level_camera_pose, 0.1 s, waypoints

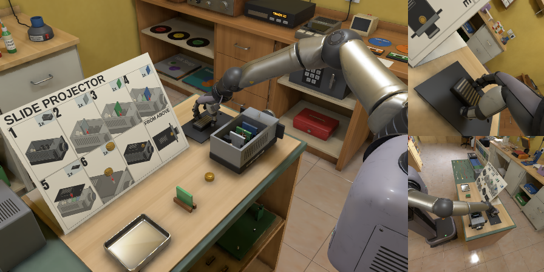R 3 645 909, 0 100 0, -76 0 65, 48, tips 13 9 105, 20 70 105, 5 69 105, -8 34 55. Base. Camera 1483, 0 62 79, 100 0 0
R501661477500600500424500565048t500500500i500500500m500500500r500500500 B500500500

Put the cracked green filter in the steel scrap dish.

R502642475500600501431499572017t500517500i500484500m500484500
